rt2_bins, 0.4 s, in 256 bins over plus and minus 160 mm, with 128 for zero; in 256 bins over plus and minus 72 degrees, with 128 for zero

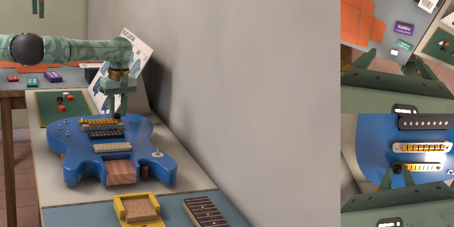R 558 -462 88, 0 0 -100, -100 -5 0, 29. L 490 320 292, 0 0 -100, 0 -100 0, 110. Base. Camera -8 -1820 627, 46 82 -34, 88 -47 7

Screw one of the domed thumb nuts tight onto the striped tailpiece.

0 128 128 128 128 128 219 187 128 128 128 128 128 128 0 128 128 128
